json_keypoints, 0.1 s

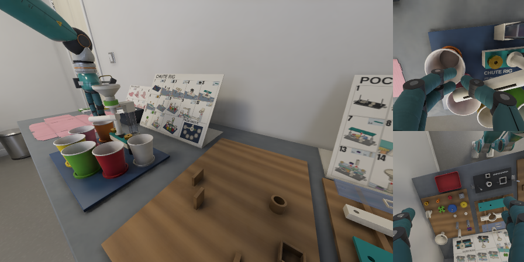R 285 -332 370, 0 0 -100, 0 100 0, 126, tips 0 -75 146, 12 74 147, -12 74 147. L 245 667 123, 0 0 -100, 2 -100 0, 6, tips 0 12 146, 12 -11 147, -12 -11 147. Base. Head 46 24. Camera 173 66 271, 64 66 -41, 72 -70 0
{"right": {"points": [284.8, -331.2, 489.7, 284.7, -404.7, 370.0, 284.6, -258.6, 369.4], "thumb": [0.0, -74.9, 145.6], "index": [11.5, 73.7, 146.7], "middle": [-11.5, 73.7, 146.7]}, "left": {"points": [244.3, 666.6, 242.9, 244.8, 654.0, 122.9, 244.3, 679.7, 122.9], "thumb": [0.0, 12.0, 145.5], "index": [11.5, -10.7, 146.8], "middle": [-11.5, -11.0, 146.7]}, "base": [0.0, 0.0, 0.000], "head": [0.800, 0.419]}

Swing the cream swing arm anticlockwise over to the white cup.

{"right": {"points": [284.8, -331.2, 489.6, 284.7, -404.7, 369.9, 284.6, -258.6, 369.3], "index": [11.5, 73.6, 146.8], "middle": [-11.5, 73.6, 146.8]}, "left": {"points": [215.5, 654.2, 242.9, 217.7, 644.0, 122.9, 212.2, 663.3, 122.9], "thumb": [0.0, 7.0, 145.5], "index": [11.5, -5.7, 146.8], "middle": [-11.5, -6.0, 146.7]}}
